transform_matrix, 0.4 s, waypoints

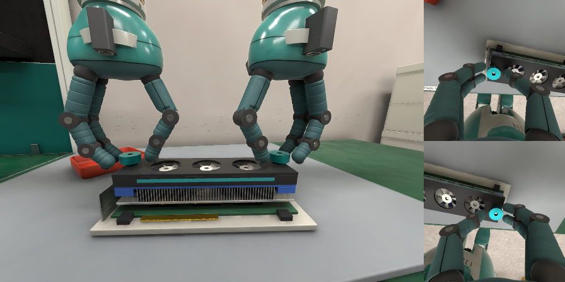R 373 -91 90, 0 0 -100, 29 -96 0, 29, tips 0 -23 146, 12 22 147, -12 22 146. L 373 94 89, 0 0 -100, 16 -99 0, 29, tips 0 24 145, 12 -22 146, -12 -23 147. Base. Camera 188 -2 141, 98 -2 -20, -2 -100 0
right matrix: 0.957 0.291 0.004 0.373 0.291 -0.957 -0.001 -0.091 0.003 0.002 -1.000 0.090; gripper: 0.029; thumb: 0.000 -0.023 0.146; index: 0.012 0.022 0.147; middle: -0.012 0.022 0.146
left matrix: 0.988 0.156 0.004 0.373 0.156 -0.988 -0.002 0.094 0.004 0.002 -1.000 0.089; gripper: 0.029; thumb: 0.000 0.024 0.145; index: 0.012 -0.022 0.146; middle: -0.012 -0.023 0.147
base: 0.000 0.000 0.000

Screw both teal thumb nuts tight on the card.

right matrix: 0.376 0.927 0.006 0.371 0.927 -0.376 -0.006 -0.092 -0.003 0.008 -1.000 0.090; thumb: 0.000 -0.024 0.146; middle: -0.012 0.023 0.146
left matrix: 0.501 0.866 0.012 0.375 0.866 -0.501 0.005 0.095 0.010 0.008 -1.000 0.090; thumb: 0.000 0.023 0.145; middle: -0.012 -0.023 0.146
base: -0.001 0.000 0.000
